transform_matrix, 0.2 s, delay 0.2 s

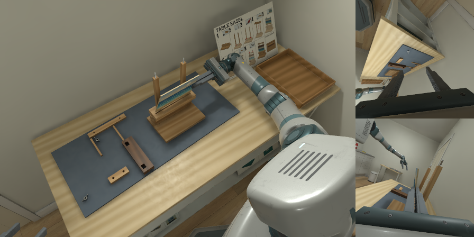R 579 -448 208, 23 97 6, 93 -23 29, 3. L 596 356 237, 38 -68 -62, 87 50 -1, 77. Base. Camera 144 192 1061, 36 -44 -82, -78 -63 -1
right matrix: -0.293 0.929 0.225 0.579 0.013 -0.232 0.973 -0.448 0.956 0.287 0.056 0.208; gripper: 0.003
left matrix: -0.313 0.868 0.385 0.596 0.536 0.496 -0.683 0.356 -0.784 -0.008 -0.620 0.237; gripper: 0.077
base: 0.000 0.000 0.000

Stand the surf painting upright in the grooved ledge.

right matrix: -0.293 0.929 0.225 0.581 0.012 -0.232 0.973 -0.449 0.956 0.287 0.057 0.205; gripper: 0.000
left matrix: -0.313 0.868 0.385 0.595 0.535 0.496 -0.684 0.356 -0.785 -0.008 -0.620 0.236
